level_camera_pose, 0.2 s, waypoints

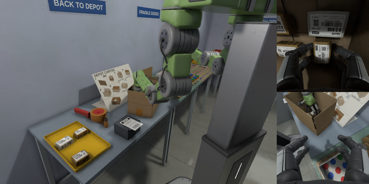R 296 390 1242, -65 70 -29, -41 0 91, 80, tips 19 -48 147, 18 48 147, -18 48 147, -18 -48 146. L 6 584 1018, -3 99 12, -34 10 -93, 44, tips 18 29 146, 18 -30 147, -18 -30 147, -18 30 147. Base. Camera 614, 1 41 91, 100 -3 0
R574597560435570471459500591080t500500500i500500500m500500500r500500500 L502646505497599512466510407044t500500500i500500500m500500500r500500500 B500500500

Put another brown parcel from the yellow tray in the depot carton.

Rt499500500i500500499r500500501 L502644505497599512466510407048t500503500i500499500m500499500r500503500
